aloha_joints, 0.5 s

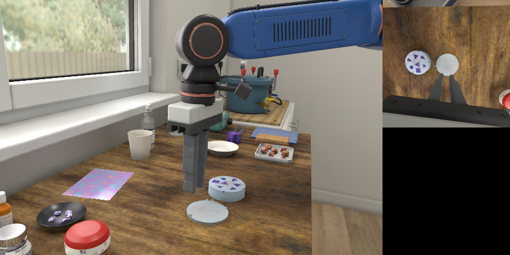R joints -77 22 77 0 81 41, 441 660 57, 0 0 -100, -58 81 0, 21. Camera -45 887 314, 88 -39 -26, -40 -92 4
[-1.345, 0.379, 1.344, -0.004, 1.411, 0.722, 0.16]

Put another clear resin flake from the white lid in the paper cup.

[-1.355, 0.376, 1.382, 0.000, 1.377, 0.731, 0.16]
